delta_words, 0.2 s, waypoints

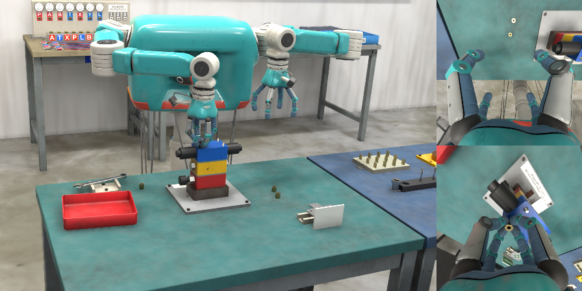R -21 526 1492, -1 100 0, 90 1 44, 8, tips 0 -11 123, 10 0 123, 0 11 123, -12 0 123. L 189 463 1630, 0 100 1, -38 1 -93, 103, tips 0 59 123, 58 0 123, 0 -58 123, -58 0 123. Base. Camera 707, 2 34 94, 100 -5 0

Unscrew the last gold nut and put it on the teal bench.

R up 1 tipaway 1 ccw 29 close 8t500509495i486500493m500485491r514500492 L right 0 tipaway 0 open 1t500500500i500500500m500499500r499500500 B500500500
